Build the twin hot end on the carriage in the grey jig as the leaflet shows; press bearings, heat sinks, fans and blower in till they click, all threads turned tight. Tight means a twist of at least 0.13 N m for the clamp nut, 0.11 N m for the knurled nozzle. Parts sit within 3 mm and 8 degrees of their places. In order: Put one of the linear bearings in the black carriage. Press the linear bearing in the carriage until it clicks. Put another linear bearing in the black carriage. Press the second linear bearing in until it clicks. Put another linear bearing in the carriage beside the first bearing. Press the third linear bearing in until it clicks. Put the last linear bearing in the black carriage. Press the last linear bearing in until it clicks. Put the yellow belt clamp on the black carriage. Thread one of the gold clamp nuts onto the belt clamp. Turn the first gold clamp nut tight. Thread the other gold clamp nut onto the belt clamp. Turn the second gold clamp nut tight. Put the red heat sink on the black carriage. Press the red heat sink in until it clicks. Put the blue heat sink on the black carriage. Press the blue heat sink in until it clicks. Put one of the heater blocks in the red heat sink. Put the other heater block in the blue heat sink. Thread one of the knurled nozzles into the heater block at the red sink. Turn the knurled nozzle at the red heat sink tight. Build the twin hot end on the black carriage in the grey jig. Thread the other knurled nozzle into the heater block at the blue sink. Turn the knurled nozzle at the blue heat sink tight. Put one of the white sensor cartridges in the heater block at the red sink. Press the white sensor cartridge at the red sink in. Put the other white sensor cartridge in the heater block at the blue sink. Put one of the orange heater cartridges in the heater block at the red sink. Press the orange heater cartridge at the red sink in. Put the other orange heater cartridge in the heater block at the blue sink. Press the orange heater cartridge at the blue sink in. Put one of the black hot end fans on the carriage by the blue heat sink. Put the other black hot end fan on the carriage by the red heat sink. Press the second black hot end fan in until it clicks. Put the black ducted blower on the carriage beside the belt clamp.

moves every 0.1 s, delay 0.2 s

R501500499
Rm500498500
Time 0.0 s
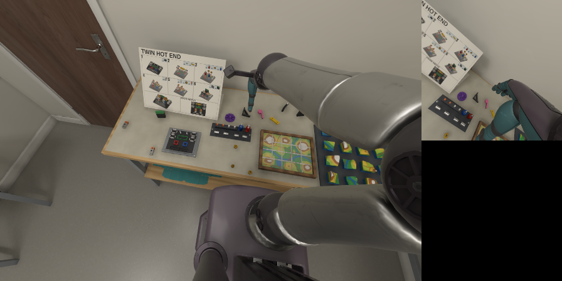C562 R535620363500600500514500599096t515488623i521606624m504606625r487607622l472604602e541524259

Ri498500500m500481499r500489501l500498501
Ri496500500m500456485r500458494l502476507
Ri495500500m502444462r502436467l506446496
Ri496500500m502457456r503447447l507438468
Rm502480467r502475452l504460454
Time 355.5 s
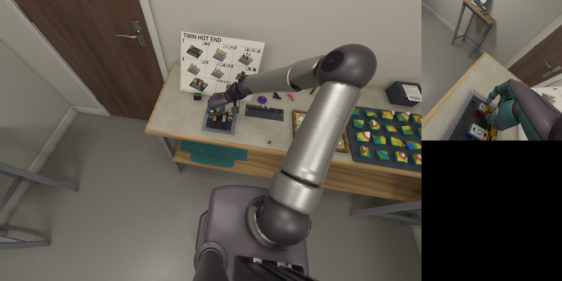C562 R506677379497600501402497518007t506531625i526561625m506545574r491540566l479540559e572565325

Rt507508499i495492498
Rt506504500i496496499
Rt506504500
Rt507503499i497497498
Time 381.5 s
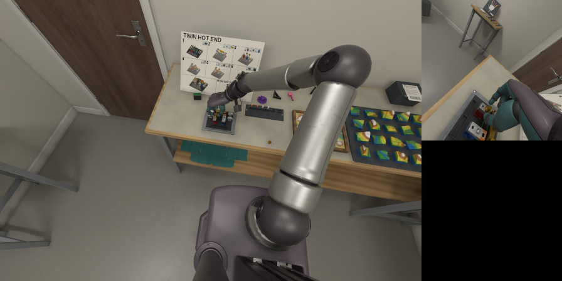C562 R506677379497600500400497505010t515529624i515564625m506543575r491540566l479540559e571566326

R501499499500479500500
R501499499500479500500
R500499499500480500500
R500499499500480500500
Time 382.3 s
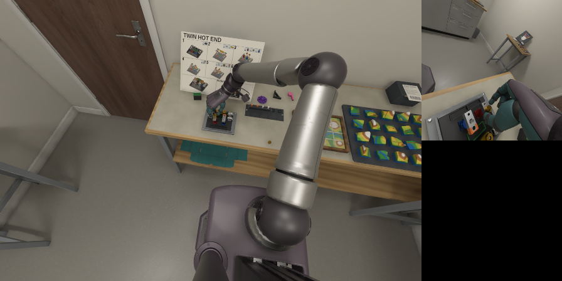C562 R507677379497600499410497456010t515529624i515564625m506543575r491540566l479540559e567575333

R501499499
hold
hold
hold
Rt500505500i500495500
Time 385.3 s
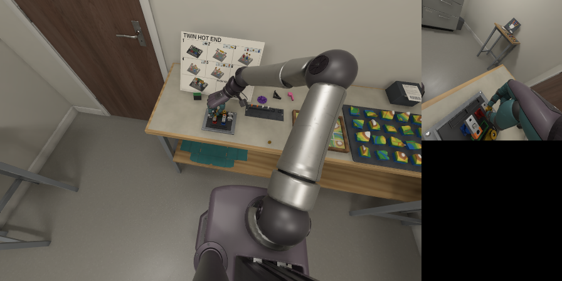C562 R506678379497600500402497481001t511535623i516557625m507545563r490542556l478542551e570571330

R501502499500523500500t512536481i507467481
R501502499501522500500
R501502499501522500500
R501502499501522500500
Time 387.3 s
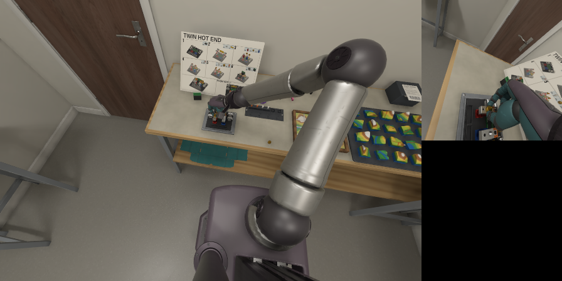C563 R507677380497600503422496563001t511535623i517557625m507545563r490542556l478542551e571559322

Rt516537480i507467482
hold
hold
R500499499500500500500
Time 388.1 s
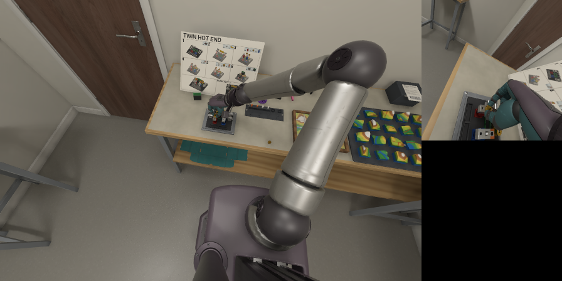C562 R506678379497600503414496551002t516535624i516558625m507545563r490542556l478542551e572561322

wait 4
Rt507520493i503482493
Rt500501500i500499500
Rt500498500i500502500
Rt501496500i500504500
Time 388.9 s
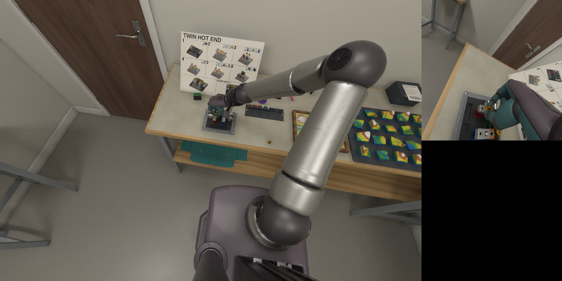C562 R506678379497600502414496550002t516534624i516558625m507545563r490542556l478542551e572561322

R501500499t501495500i499506500m500500502r500499502l500499501
Ri499506500m500497504r500499504l500500503
Rt499498500i499503500m500500505l501499503
Rm500498506r500499506l501498506
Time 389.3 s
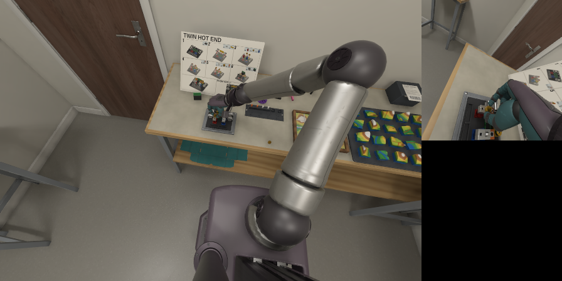C562 R506678379497600502414496551007t515531624i516561625m507545563r490542556l478542551e572561322

Rt500501500m499500507r500499505
R501498498r500499505l500500503
Rm500501504r500500502l500500502
Rr500500502
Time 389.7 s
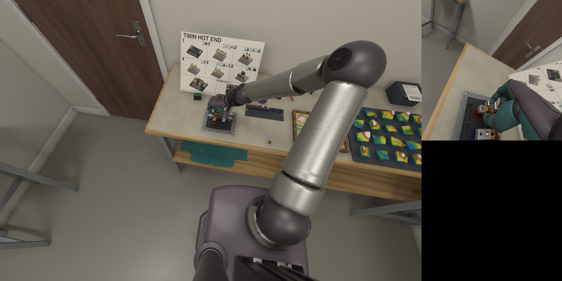C562 R506678379497600502414496551011t515528624i515565625m507543569r490541562l478540556e572561322

hold
hold
R500488499t500496500i500503500
R503477498500498500500l501500501
R516471492500494500500
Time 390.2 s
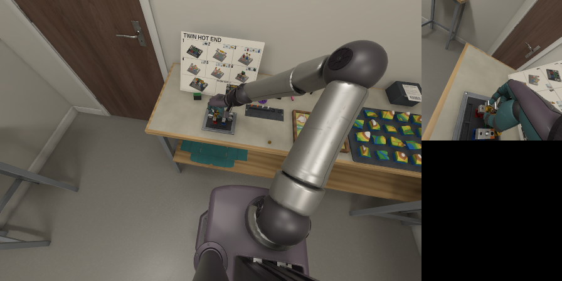C562 R507677379497600502414496551011t515529624i515565625m507544574r490540566l478539559e572561322

R532475486500489500500
R547486480499485500500
R554497477499483500500
R558506476500482500500
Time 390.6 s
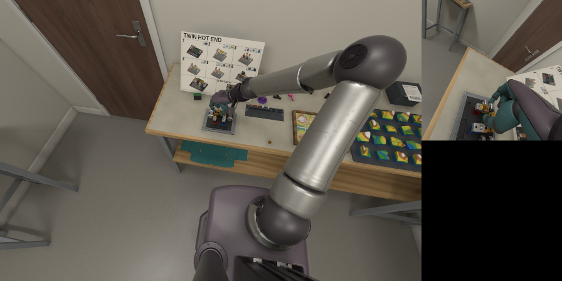C562 R511669377497600502411496545016t515525624i515568625m507544574r490540566l479539560e574555316

R558510475500482500500e531508485
R558510475500482499500e527508486
R557510475499482499500e524509487
R557510475499482500500e524511487
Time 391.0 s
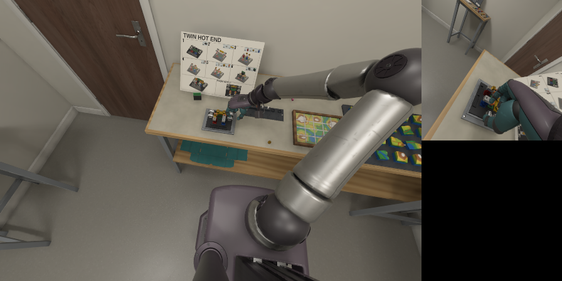C562 R531670369497600502403496525016t515525624i515568625m507544574r490540566l479539560e587557309

R558511476499482500500
R557512476500482500500
R556514476500482499500
R551519477500483499500
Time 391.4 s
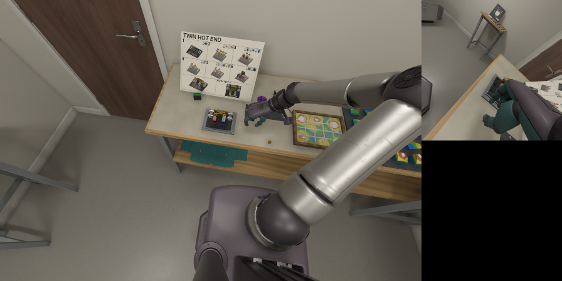C562 R552673361497600501400497503016t515525624i515568625m507544574r490540566l479539560e596560304

R545524480499484499500
R530527487499488499500
R516526493500492499500
R505518497500495500500
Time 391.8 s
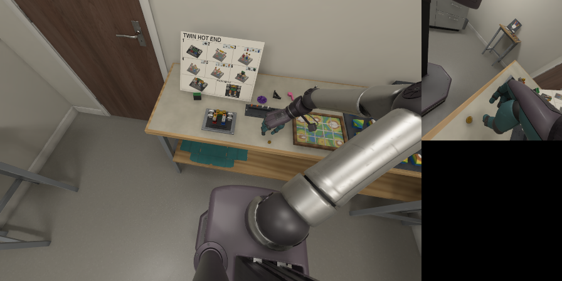C562 R571680353497600500402497481016t515525624i515568625m507544574r490540566l479539560e603566302

hold
hold
hold
R499504500500501499500
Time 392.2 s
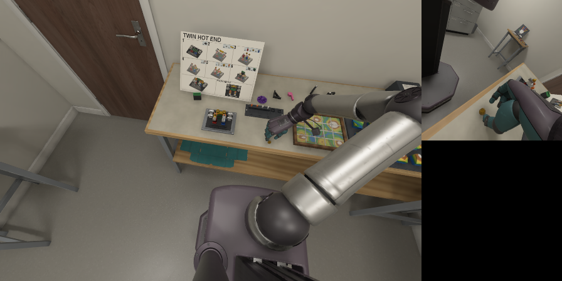C562 R575687351497600499404497473016t515525624i515568625m507544574r490540566l479539560e606571304

R499510500
R499514499
R500515499
R500513499
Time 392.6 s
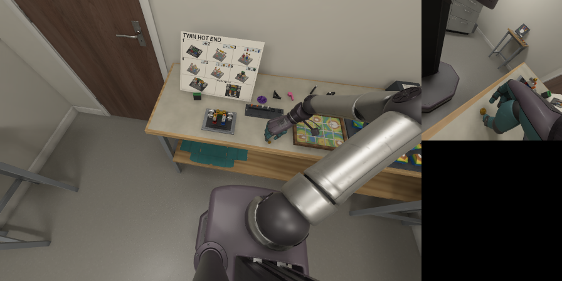C562 R575689352498600499403498474016t515525624i515568625m507544574r490540566l479539560e606572305

R500510500
hold
R499502499
hold
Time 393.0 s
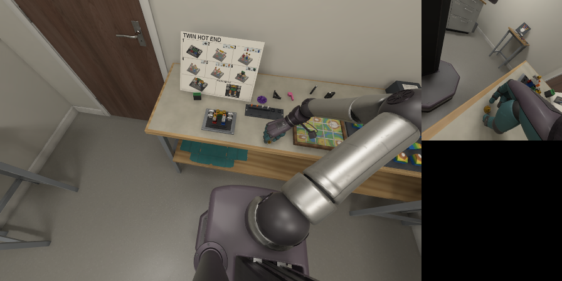C562 R575694352498600499403498474016t515525624i515568625m507544574r490540566l479539560e607576306

hold
hold
Rt500505500i500495500
hold
Rt500505500i500495500
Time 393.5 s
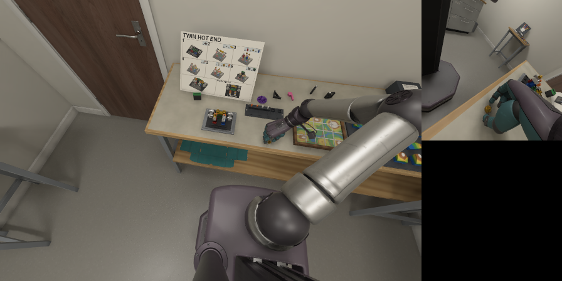C562 R575694352498600499403498474016t515525624i515568625m507544574r490540566l479539560e607576306

Rt500504500i501495500
Rt500504500i501495500
Ri501495500
Rt500504500i501494500
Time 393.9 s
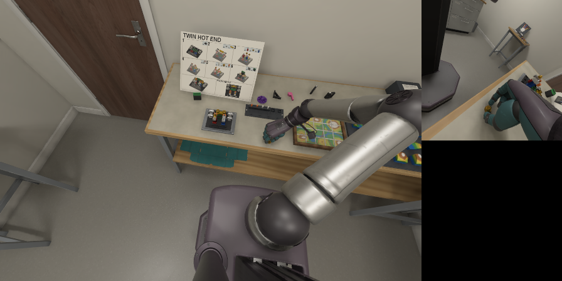C562 R575694352498600499403498474007t515531624i516562626m507544574r490540566l479539560e607576306

Rt500505498i500494498r500500499l500500499
Rt501512496i502489495m500500497r500500497l500500497
Rt501517494i502484493
Rm500500497r500500497
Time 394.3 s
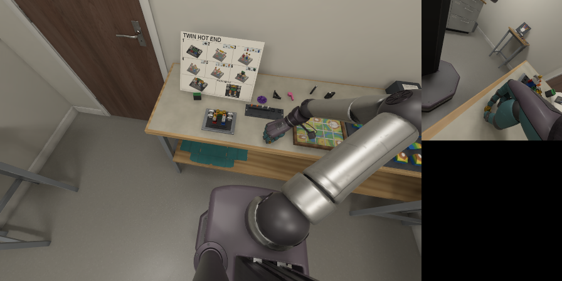C562 R575694352498600499403498474004t515532624i516559626m507544574r490540566l479539559e607576306

Rm500500497r500500497l501501497
Rm500500497
Rm500500497r500500497
Rm500500497r500500497l500500498
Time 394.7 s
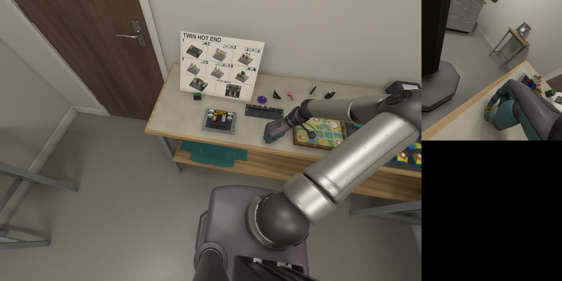C562 R575694352498600499403498474003t515533624i516558625m507544570r490540562l479540556e607576306

hold
R499498499m500500497r499500497l500500498
R497489501500499500500
R492479503500498500500m500500497r500501498l500501498
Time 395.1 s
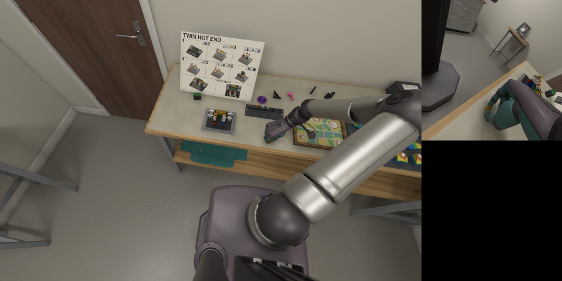C562 R575694352498600499403498474003t515533624i516558625m507544567r491540559l479540553e607576306

R479471509500496500500
R465468514500495500500
R454471520500494500500m500501499r499501499l500501499
R449474523500493500500
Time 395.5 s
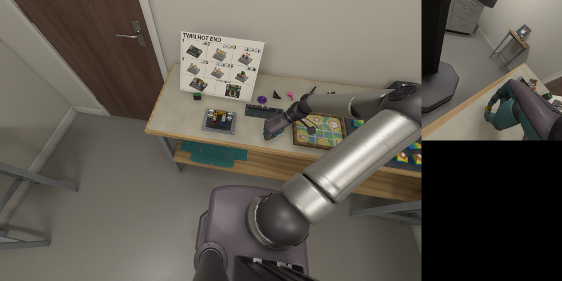C562 R570687354498600499404498471003t515533624i516558625m507544564r490541557l479541551e604572306

R446477524500493500500
R445477524500494500500r500502499
R445478523500494500500
R446479523500494500500
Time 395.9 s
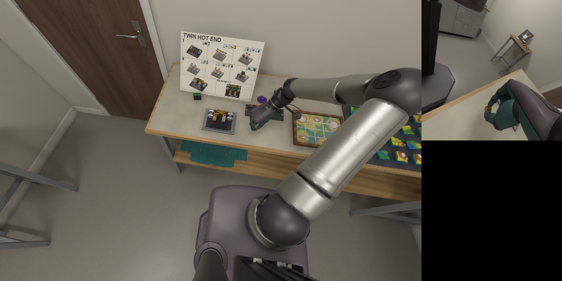C562 R552678362498600499407498463003t515533624i516558625m507545563r490542556l478542551e596568312

R446480524501493500500
R446482524501494500500
R448490523501494500500e466507525
R454500520500494500500
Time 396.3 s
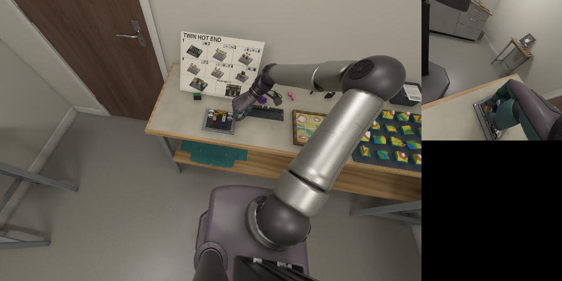C562 R533671370499600499410498456003t515533624i516558625m507545563r490543556l478542550e585567320

R469512513
R484518506500497500500
R496515501
hold
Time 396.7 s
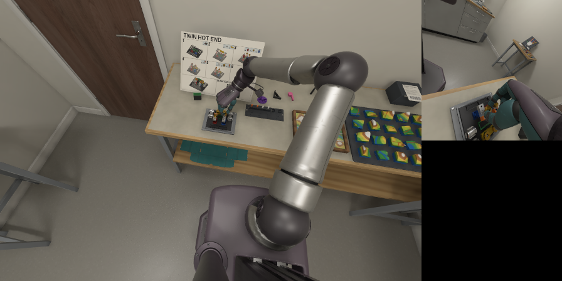C562 R518672377499600499413498450003t515533624i516558625m507545563r490543556l478542550e574571328

hold
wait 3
R501499499
R501499498501501501500
R501500498
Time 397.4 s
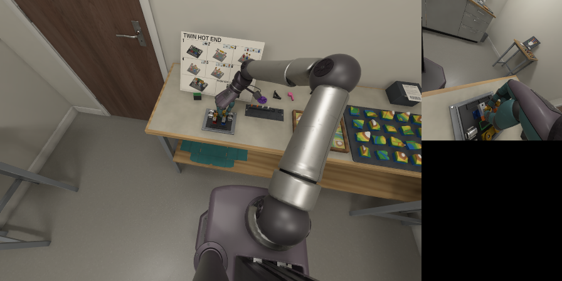C562 R517675377499600499414498449003t515533624i516558625m507545563r490543556l478542550e573574330

R501502498
R501503499
R501504499
R501503499
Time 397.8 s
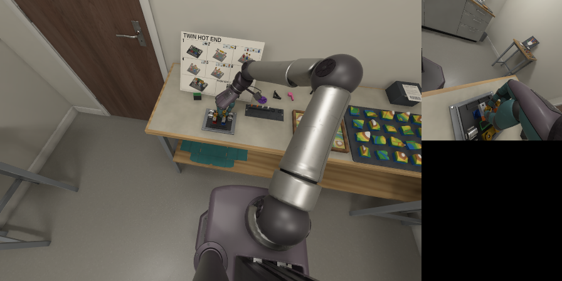C562 R517675377498600500413498450003t515533624i516558625m507545563r490543556l478542550e574574330

hold
hold
hold
R500499499
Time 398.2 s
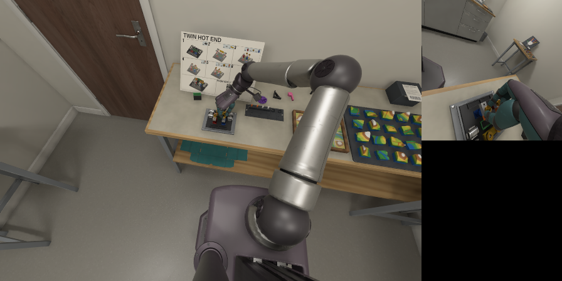C562 R518676377498600500413498450003t515533624i516558625m507545563r490543556l478542550e574575330

hold
R500500499500501500500
R500503498500503500500
R501504498500507500500
R501503498500512500500
R501503499500517500500
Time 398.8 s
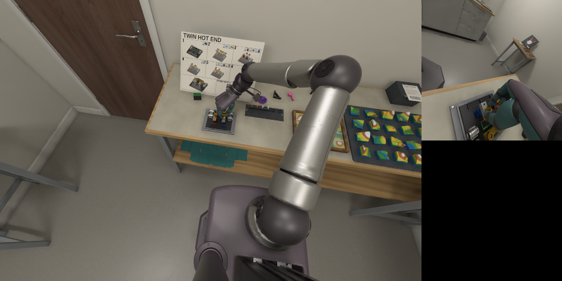C562 R517677377498600500412498452003t515533624i516558625m507545563r490543556l478542550e574575330

R501502499500521500500
R501502499500523500500t503516495
R501502499500524500500
R501502499500524500500
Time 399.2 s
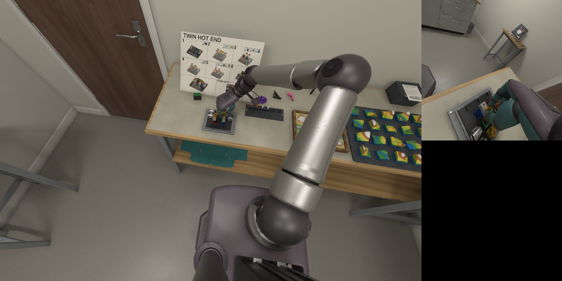C562 R517677377498600500404498471003t514533624i516558625m507545563r490543556l478542550e576572328

R501502498500523500500
R501502498500523500500
R501502498500523500500
R501502498501524500500
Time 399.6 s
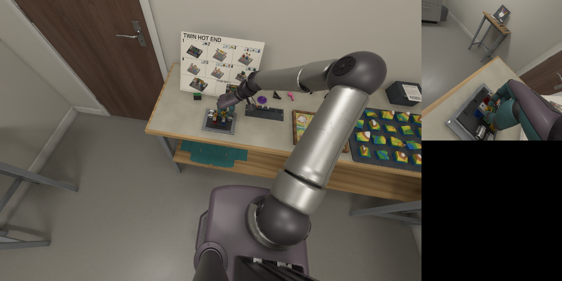C562 R517677377498600500400498500003t515533624i516558625m507545563r490543556l478542550e579568324

R501502499501524500500
R501502499500524500500
R501502499500523500500
R501502498500523500500
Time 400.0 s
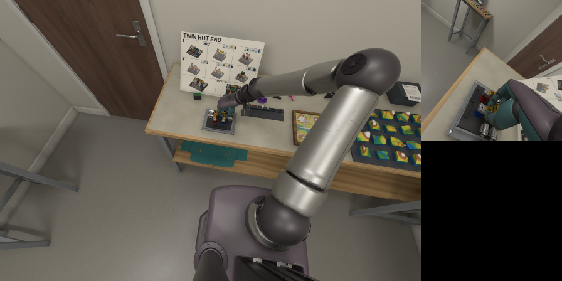C562 R518677377498600501404498528003t514533624i516558625m507545563r490543556l478542550e580564321

R501501498500523500500
R501502498500524500500
R501502498500524500500
R501502498500523500500
